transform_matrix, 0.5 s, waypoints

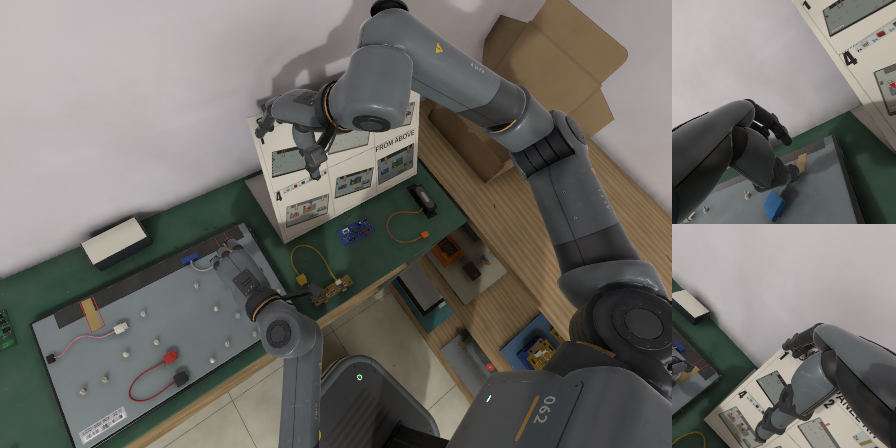R 601 -146 275, 0 0 -100, 100 0 0, 96, tips 17 -13 122, 29 106 124, 6 107 125, -18 107 121. L 594 1 51, 58 -13 -80, -81 -1 -59, 15, tips 17 -25 124, 25 -68 125, 6 -44 75, -13 -40 67. Base. Camera 367 117 733, 17 -43 -89, -72 -67 18
right matrix: -0.001 1.000 0.001 0.601 1.000 0.001 0.000 -0.146 0.000 0.001 -1.000 0.275; gripper: 0.096; thumb: 0.017 -0.013 0.122; index: 0.029 0.106 0.124; middle: 0.006 0.107 0.125; ring: -0.018 0.107 0.121
left matrix: -0.068 -0.809 0.584 0.594 -0.991 -0.015 -0.135 0.001 0.118 -0.588 -0.800 0.051; gripper: 0.015; thumb: 0.017 -0.025 0.124; index: 0.025 -0.068 0.125; middle: 0.006 -0.044 0.075; ring: -0.013 -0.040 0.067
base: 0.000 0.000 0.000

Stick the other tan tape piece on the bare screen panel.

right matrix: 0.000 1.000 0.000 0.602 1.000 0.000 0.001 -0.146 0.001 0.000 -1.000 0.274
left matrix: -0.066 -0.805 0.590 0.598 -0.991 -0.016 -0.132 0.001 0.116 -0.593 -0.796 0.051; gripper: 0.008; thumb: 0.018 -0.031 0.122; index: 0.025 -0.069 0.125; middle: 0.006 -0.044 0.074
